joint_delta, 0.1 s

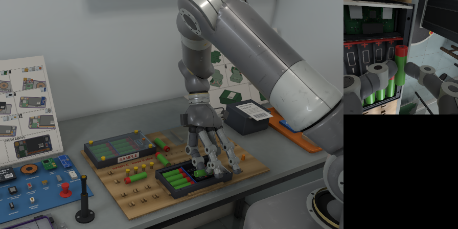R joints -32 53 -45 101 11 89 119, 483 10 65, -47 10 -88, -88 -9 47, 9, tips 0 -17 175, 30 98 175, 0 15 177, -30 94 177. Torso joints 755. Camera -261 594 720, 75 -47 -47, -49 -87 7

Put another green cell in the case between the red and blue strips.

R501501500499501499499491t500513494i500500500m500480491r500500500
